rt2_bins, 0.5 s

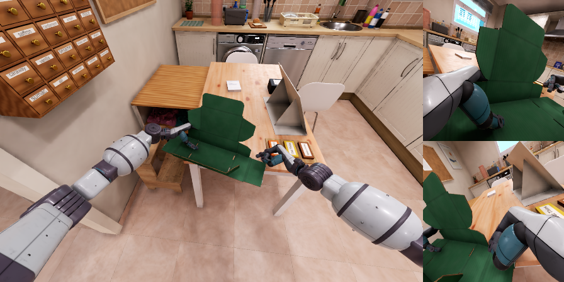R 680 -200 795, 19 81 -55, 98 -22 1, 0, tips 32 53 104, 26 60 154, 8 55 93. L 789 114 771, -20 -78 -60, -88 41 -25, 73, tips 23 -12 153, 30 -104 155, 5 -105 155. Base. Head 4 48. Camera 199 5 1425, 67 5 -74, 7 -100 0

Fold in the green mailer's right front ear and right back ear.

0 165 142 107 120 103 120 255 127 127 127 128 128 128 128 128 128 128 128 128 128 128 128 92 129 128 128 128 128 128 129 129 127 128 128 128 128 128
